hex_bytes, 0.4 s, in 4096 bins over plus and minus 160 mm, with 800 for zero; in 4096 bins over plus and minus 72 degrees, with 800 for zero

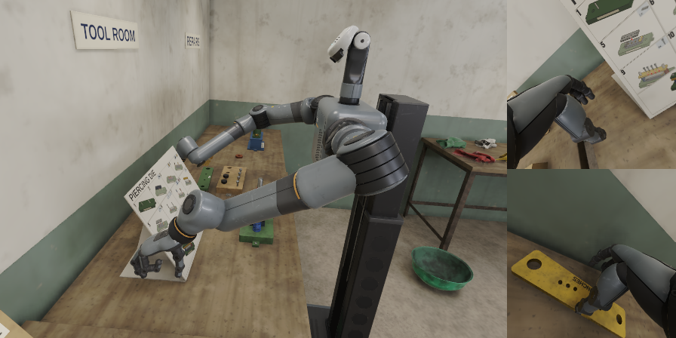R -368 593 1217, -5 100 2, -95 -5 32, 53, tips 17 -1 124, 28 93 125, 6 44 75, -13 40 67. L -194 520 576, 0 100 0, 100 0 -6, 65, tips 17 -6 123, 27 -87 125, 6 -87 125, -13 -40 66. Base. Camera 633, 2 38 92, 100 -6 0

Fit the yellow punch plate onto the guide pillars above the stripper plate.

80080080080080080063B7FF7C280080483D80380082D90180080080080080080080080080052B800800800800800800800800800800800800800800800
